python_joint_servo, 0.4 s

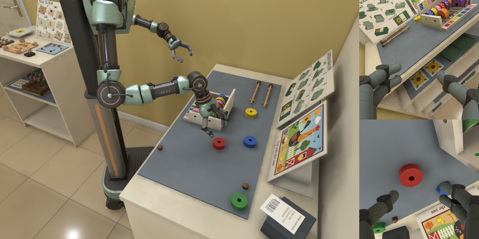R joints -10 28 109 14 -75 -25, 464 -394 96, 41 -18 -90, 77 59 24, 65, tips 0 -42 145, 12 40 146, -12 41 147. L joints -33 39 109 101 -36 -21, 386 238 121, 57 -67 -47, -81 -40 -43, 56, tips 0 37 146, 12 -36 147, -12 -36 147. Torso joints 907. Base. Camera 246 -1112 782, 6 75 -66, 100 -8 0
right.servo_j([-0.166, 0.487, 1.904, 0.236, -1.308, -0.437])
right.gripper.move(0.065)
right.move_thumb(0.000, -0.042, 0.145)
right.move_index(0.012, 0.040, 0.146)
right.move_middle(-0.012, 0.041, 0.147)
left.servo_j([-0.572, 0.688, 1.894, 1.759, -0.622, -0.359])
left.gripper.move(0.056)
left.move_thumb(0.000, 0.037, 0.146)
left.move_index(0.012, -0.036, 0.147)
left.move_middle(-0.012, -0.036, 0.147)
torso.move(0.907)
base.move(0.000, 0.000, 0.000)

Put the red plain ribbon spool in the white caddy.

right.servo_j([-0.092, 0.272, 1.787, -0.144, -1.359, -0.633])
right.move_index(0.012, 0.041, 0.146)
left.gripper.move(0.055)
